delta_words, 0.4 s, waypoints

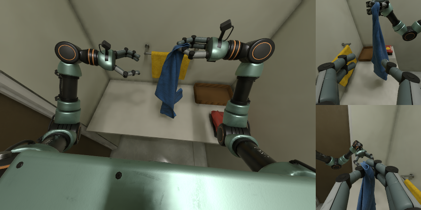R 84 205 379, -98 5 21, 20 -10 97, 0, tips 0 -6 146, 12 3 147, -12 6 148. L -97 296 405, 93 33 18, 9 28 -96, 60, tips 0 39 145, 12 -38 147, -12 -38 147. Base. Head 5 57. Camera 790, 0 84 54, 100 0 0

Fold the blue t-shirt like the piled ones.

R right 1 away 1 tipaway 0t500532480i500476486m500473485 L left 20 down 68 away 20 tipnear 9 cw 3 tipright 12 open 1t500500500i500499500m500500500 B500500500
